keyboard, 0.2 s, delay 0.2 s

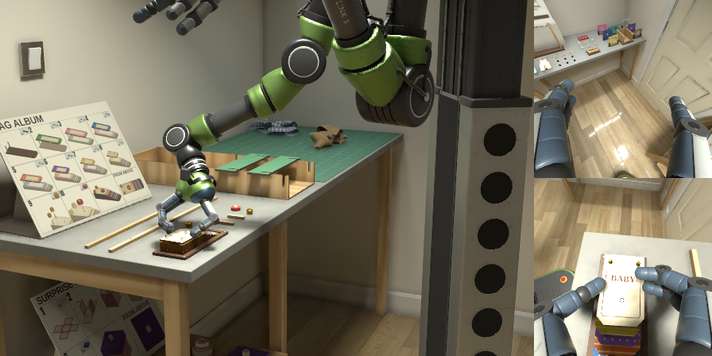R -194 507 1554, -27 75 -61, -95 -11 29, 40, tips 0 -30 130, 12 22 129, -12 31 131. L -141 24 1008, -73 57 -38, -47 -1 88, 126, tips 0 75 145, 12 -74 147, -12 -74 147. Base. Camera 547, 0 24 97, 100 0 0

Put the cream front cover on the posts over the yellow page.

R> z2 thumb 0 -6 0 index 0 2 0 middle 0 7 4
